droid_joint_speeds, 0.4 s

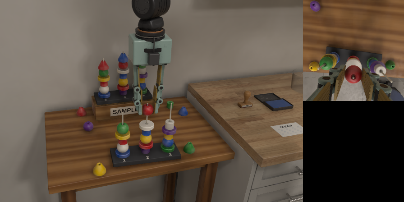R joints -35 40 104 0 36 39, 658 435 213, -1 -1 -100, -7 -100 1, 41. Torso joints 253. Base. Camera -197 729 720, 83 -30 -47, -31 -95 5

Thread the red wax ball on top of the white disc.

[0.00, 0.10, 0.03, -0.01, -0.13, 0.01, 0.80, 0.000, 0.000, 0.000, 0.000]
